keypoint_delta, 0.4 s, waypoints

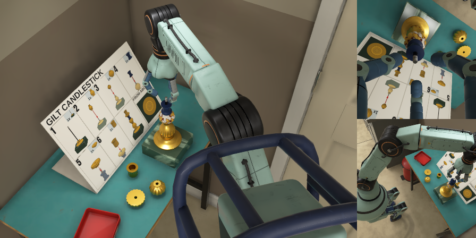R -39 864 842, 1 100 -1, -50 -1 -86, 45, tips 0 -30 147, 26 15 146, -26 15 146. Base. Camera 1144, 0 76 65, 100 0 0

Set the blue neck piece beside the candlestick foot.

R501566501502500505497500498t500500500i500500500m500500500 B500500500
